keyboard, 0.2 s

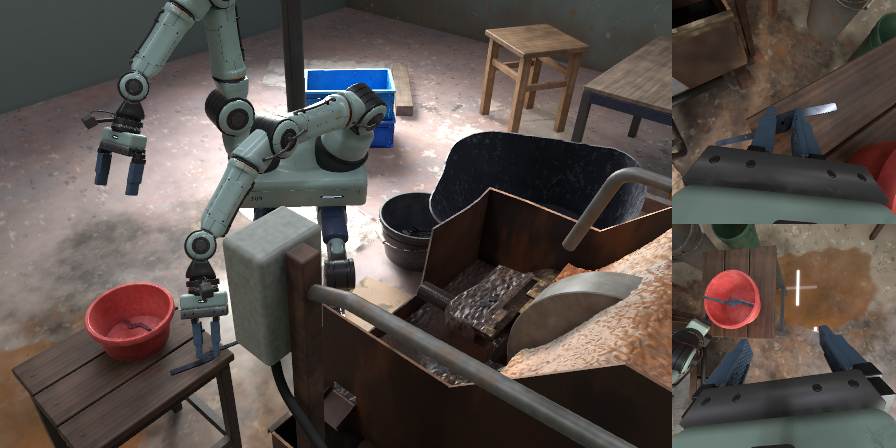R -501 714 1170, -22 87 -45, -84 7 53, 94. L -274 953 887, 8 79 -61, -99 0 -13, 25. Camera 1007, 0 58 82, 100 0 0

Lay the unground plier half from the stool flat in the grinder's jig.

L> r17 w4 x25
